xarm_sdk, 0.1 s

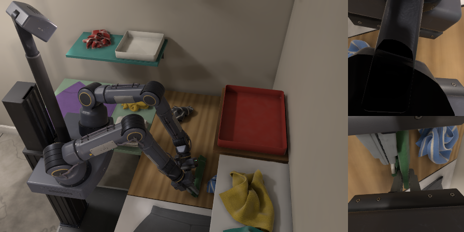R 611 -50 773, 61 -4 -79, 79 -4 62, 13. L 583 1 771, 32 -66 -68, -88 5 -47, 0. Base. Camera 681 -927 2154, -13 70 -70, 99 16 -2
right.set_servo_cartesian([610.8, -50.2, 772.5, 142.0, 0.2, 86.7])
right.set_gripper_position(98)
left.set_servo_cartesian([582.8, 0.6, 771.4, -145.1, -34.6, -114.8])
left.set_gripper_position(2)
base.move(0.0, 0.0, 0.0)

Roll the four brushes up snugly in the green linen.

right.set_servo_cartesian([610.8, -50.2, 772.6, 142.0, 0.1, 86.7])
right.set_gripper_position(50)
left.set_servo_cartesian([583.4, 5.1, 771.5, -145.2, -34.5, -114.8])
left.set_gripper_position(40)
base.move(-0.1, 0.0, 0.0)
